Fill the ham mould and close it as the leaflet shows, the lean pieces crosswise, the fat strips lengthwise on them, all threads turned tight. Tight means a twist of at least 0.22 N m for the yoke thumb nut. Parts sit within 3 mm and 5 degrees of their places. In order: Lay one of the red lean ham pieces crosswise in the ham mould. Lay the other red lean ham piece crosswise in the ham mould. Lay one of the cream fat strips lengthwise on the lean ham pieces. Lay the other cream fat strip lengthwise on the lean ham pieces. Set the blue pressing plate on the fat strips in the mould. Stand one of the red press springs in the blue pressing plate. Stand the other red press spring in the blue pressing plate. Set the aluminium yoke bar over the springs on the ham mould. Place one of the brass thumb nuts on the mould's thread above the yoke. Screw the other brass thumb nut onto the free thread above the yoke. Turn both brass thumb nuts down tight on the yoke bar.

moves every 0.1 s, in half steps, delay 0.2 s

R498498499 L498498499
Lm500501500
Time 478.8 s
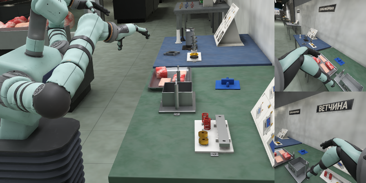C518 R492556561520567572592462510081t513490603i518589604m503590605e441571465 L457542666574558465459498409080t513510603i518411604m503411605e392563712

L496496499i498500500m500516499
Li496500500m500537488
Li496500500m501546468
Li497500500m502534463
hold
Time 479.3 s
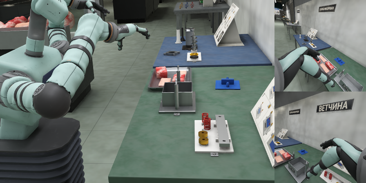C518 R492556561520567572592462510081t513490603i518589604m503590605e441572465 L457542666574558465459498409077t513510603i516411604m503430603e392563712

hold
Lm500501494
hold
L498498499
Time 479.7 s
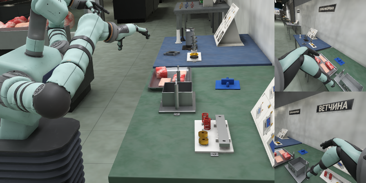C518 R492556561520567572592462510081t513490603i518589604m503590605e441571465 L457542666574558465459498409060t513510603i513411604m505463566e392563712

L506496496497504501500m500500499
L518496487492508505500e515490501
L529496479486512510500e522482499
L543496471479516511500e532478501
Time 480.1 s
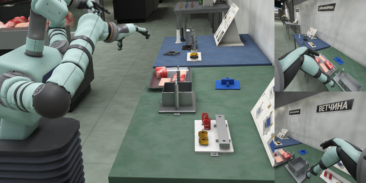C518 R492556561520567571592462510081t513490603i518589604m503590605e441571465 L459542665572558463457496410060t513511603i513411604m505463563e393563712

L554498463471518515500e542476501
L566502454461520520500e551474500
L580506446450520526500e562476499
L592510440437516532500e572480497
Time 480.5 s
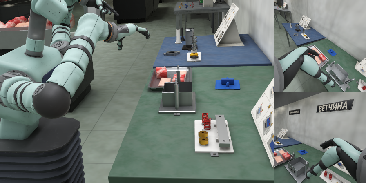C518 R492556561520567571592462510081t513490603i518589604m503590605e441571465 L467542659562557447449478417060t513511603i513411604m505463563e399558712

L606518439424510538500e581488494
L620526440413500545500e588498494
L636536450401486553500e591510491
L653552467395472559500e593526490
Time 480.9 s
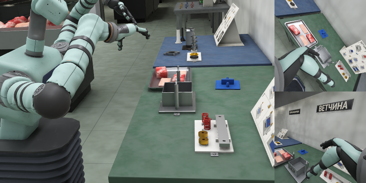C518 R492556561520567571592462510081t513490603i518589604m503590605e441572465 L491545643540532414455425451060t513511603i513411604m505463563e415554712

L670576490391458564500
L677600512393444565500
L667620532401434559500
L649626542410430548500e563570485
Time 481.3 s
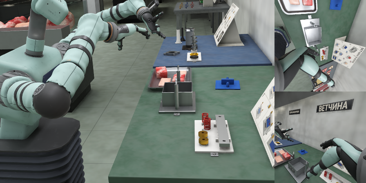C518 R492556561520567571592462510081t513490603i518589604m503590605e441571465 L528558638558484420502402521060t513511603i513411604m505463563e436559709

L623610543422430531500e554564480
L592576538436434517500
L566532529443436504500
L545490523446438495500
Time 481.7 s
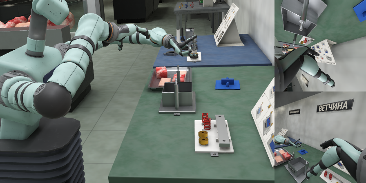C518 R492556561520567571592462510081t513490603i518589604m503590605e441571465 L560583648593472475502438578060t513511603i513411604m505463563e451574706

R496496499 L527456525447442493500e529524479
L509436527443444494500
L493432531439446499500
L480440537437450502500
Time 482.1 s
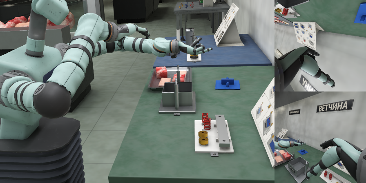C518 R492555561520567571592462510081t513490603i518589604m503590605e441571465 L570580657591472530463475589060t513511603i513411604m505463563e457582702

L471462545439452509500
L463492548438454518500
L458522551439456526500
L454548549443458532500
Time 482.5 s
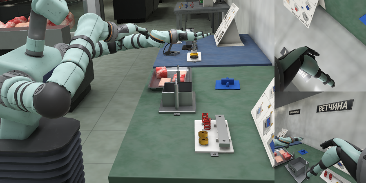C518 R492555561520567572592462510081t513490603i518589604m503590605e441571465 L566571666575496566435508575060t513511603i513411604m505463563e460583699

L452560544447462534500
L451562540454466532500e497518501
L452558531461470530500e497518501
L455552524468474529500e500514500
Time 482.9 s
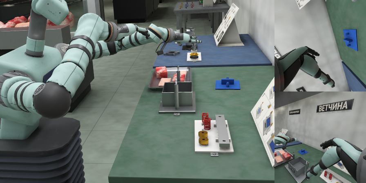C518 R492555561520567572592462510081t513490603i518589604m503590605e441571465 L555585678544547577411516542060t513511603i513411604m505463563e459584700

L461540520476478523500e500512500
L467530513482482519500e500510500
L474520507486488514500e501506498
L482512504490492509500e501506498
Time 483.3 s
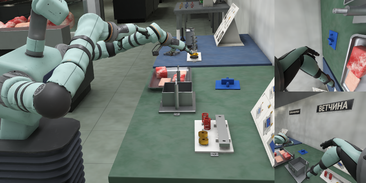C518 R492556561520567572592462510081t513490603i518589604m503590605e441571465 L546597683521568570403506524060t513511603i513411604m505463563e458587701

L490502503
L496498500
hold
hold
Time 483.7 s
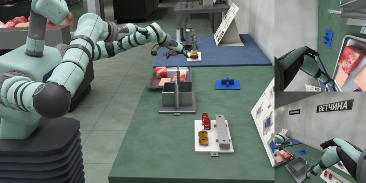C518 R492556561520567571592462510081t513490603i518589604m503590605e441571465 L542601684512574566401500517060t513511603i513411604m505463563e457588702

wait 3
L496494499
L494492498
L496494499
hold
hold
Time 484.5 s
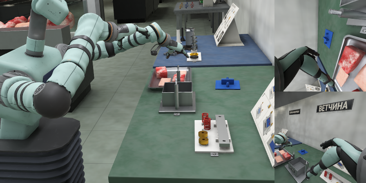C518 R492555561520567571592462510081t513490603i518589604m503590605e441571465 L541600684512574566401500517060t513511603i513411604m505463563e457588702

L498500499
L496516499t500495501i500504501
L496536499
L497554501t500495501i500506501
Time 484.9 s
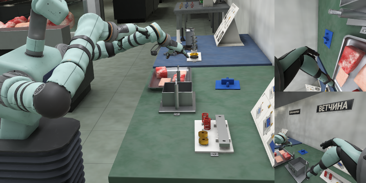C518 R492555561520567571592462510081t513490603i518589604m503590605e441571465 L542601684512574566401500517060t513510603i513411604m505463563e457588702

L498566499i500503501
L498554499t500488502i500512502m500500499
L498534499t500498500i500503500m500500499
L496516499t500493501i500506501
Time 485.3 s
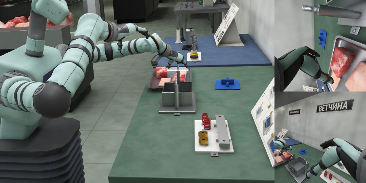C518 R492556561520567571592462510081t513490603i518589604m503590605e441571465 L541614684512574566401500517051t513504605i513418606m505463563e455592703

Lt501479500i501519500m500500498
Lt500499500i500501500m500500501
Lt500490500i500510499m500500499
Lt499502498i499497498m500500501
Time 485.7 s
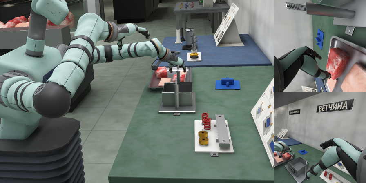C518 R492555561520567571592462510081t513490603i518589604m503590605e441571465 L541618684512574566401500517035t513494606i513429607m505463561e454595703

Lt500506498i500493498
Lt500513499i500486499
hold
hold
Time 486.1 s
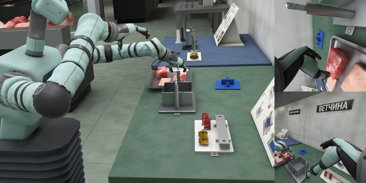C518 R492555561520567571592462510081t513490603i518589604m503590605e441571465 L541618684512574566401500517034t513493605i513428605m505463562e454595703

hold
L498512506
L500526511499502502500
L501532513
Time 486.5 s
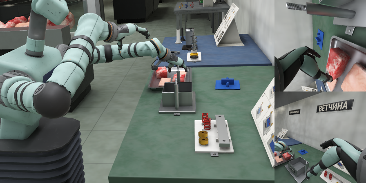C518 R492555561520567571592462510081t513490603i518589604m503590605e441571465 L541618684512574566401500517046t513501605i513421605m505463562e454595703

L500532513
L498526510
L499518508
L499510504
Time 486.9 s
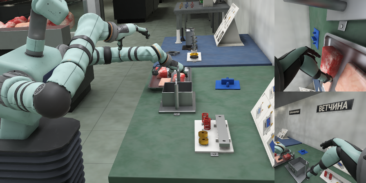C518 R492556561520567571592462510081t513490603i518589604m503590605e441571465 L542626687511575566402499518046t513501605i513421605m505463562e453597704

hold
hold
Lt500498500i500503500
Lt500493500i500509500
Lt500489500i500513500
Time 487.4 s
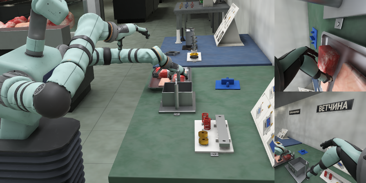C518 R492555561520567571592462510081t513490603i518589604m503590605e441571465 L542628688511575566402499518046t513501605i513421605m505463562e452598704

Lt500490500i500501500
Lt500501500i500501500
Lt500498500i500506500m500500499
Lt500495500i500512500m500500497
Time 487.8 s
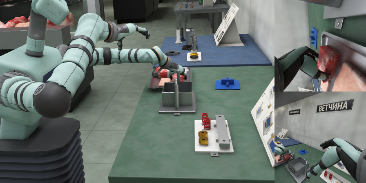C518 R492555561520567571592462510081t513490603i518589604m503590605e441571465 L542628688511575566402499518036t513494605i513426605m505463562e452598704

Lt500491500i500512500
Lt501489499i501511499m500500497
Lt500488499m500500497
Li501510499
Lt500489500m500500497
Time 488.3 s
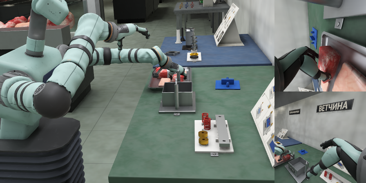C518 R492555561520567571592462510081t513490603i518589604m503590605e441571465 L542628688511575566402499518035t513495605i513430606m505463559e452598704

hold
L498494499
L498480499m500500498
L496462499
L491446495500504500500
